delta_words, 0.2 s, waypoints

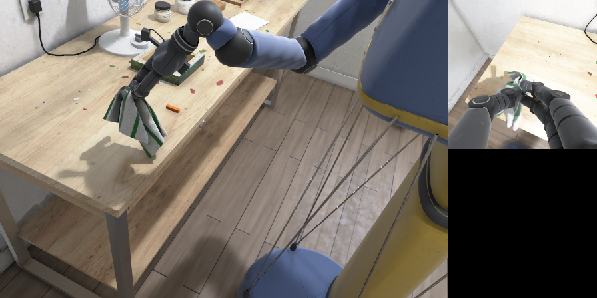R -152 551 784, -58 81 5, 11 2 99, 0, tips 0 -11 176, 15 5 179, -15 6 179. Camera 1603, 8 68 73, 99 -12 0

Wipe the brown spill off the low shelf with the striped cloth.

R left 71 down 56 away 28 tipaway 1 cw 6 tipright 3t500521489i500482491m500482491
